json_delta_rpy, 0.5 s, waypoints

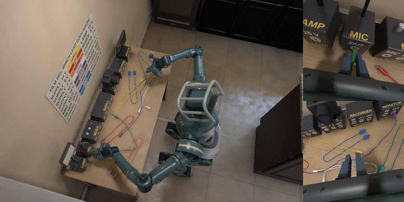R 441 -330 983, 61 0 -79, 0 -100 0, 12. L 643 318 828, 71 -1 -70, 0 -100 1, 13. Base. Camera 189 635 2429, 10 -44 -89, -97 -25 2

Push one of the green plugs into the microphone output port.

{"right": {"position": {"x": 1.1, "y": 0.1, "z": -0.6}, "rotation": {"roll": 0.0, "pitch": 0.1, "yaw": 0.0}}, "left": {"position": {"x": 15.1, "y": 0.4, "z": 0.6}, "rotation": {"roll": 0.3, "pitch": -1.6, "yaw": 0.0}, "grip": 0.00}, "base": {"forward": 0.2, "left": 0.0, "turn_left": 0.0}}
